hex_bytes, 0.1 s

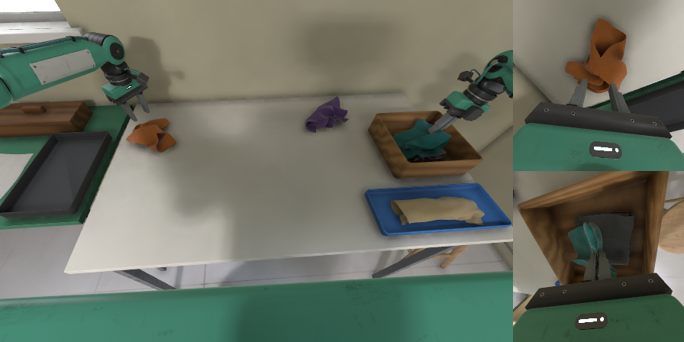R 582 478 526, -27 96 -2, 96 27 5, 4. L -400 466 597, 0 100 1, -54 1 -84, 42. Head -3 53. Camera 572, 0 80 60, 100 0 0

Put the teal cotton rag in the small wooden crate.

81B8678697F280E7FAFCD8008008008008008009DD800800
